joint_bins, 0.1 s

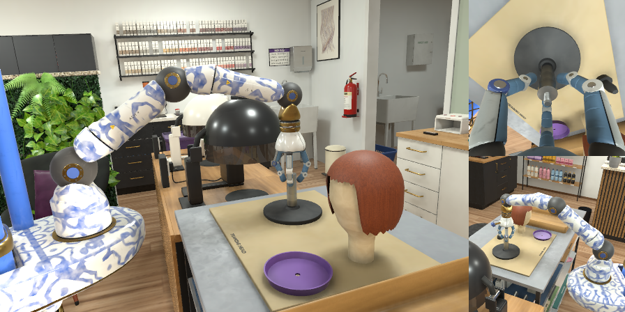R joints 19 49 -19 58 15 75 49, 585 -282 123, 1 1 -100, 8 -100 -1, 38, tips 0 -27 147, 23 13 146, -23 13 147. Torso joints 531. Base. Camera -163 -903 433, 63 74 -23, 75 -66 -6

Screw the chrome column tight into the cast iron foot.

132 127 136 129 122 127 90 68 128 128 128 128 128 128 128 128 128 128 128 128 128
